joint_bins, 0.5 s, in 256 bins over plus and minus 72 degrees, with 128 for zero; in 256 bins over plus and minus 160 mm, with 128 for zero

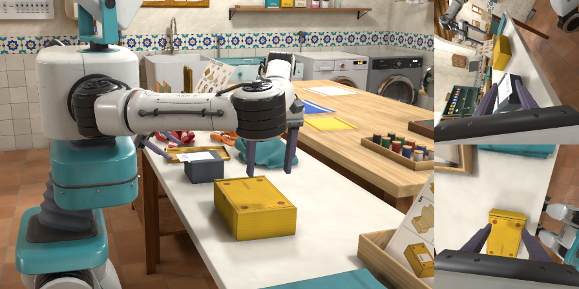R joints 95 41 -86 104 -80 89 -24, 445 -135 183, 0 15 -99, -100 4 0, 85. L joints 70 110 -117 108 3 53 -20, 308 358 97, 54 -78 -32, -50 2 -87, 50. Torso joints 352. Base. Camera 0 -1149 578, 28 91 -29, 96 -29 1

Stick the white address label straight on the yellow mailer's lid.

128 128 128 128 128 128 128 169 129 124 128 131 130 121 127 20 128 128 128 128
